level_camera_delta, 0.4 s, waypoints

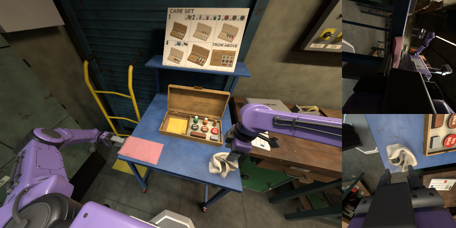R 246 445 234, 0 100 0, 25 0 97, 50. L -285 592 369, 97 0 -26, 0 -100 0, 39. Base. Camera 1412, 0 69 72, 100 0 0

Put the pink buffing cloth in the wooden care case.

R500500500 L494490501500500500486 B500500500
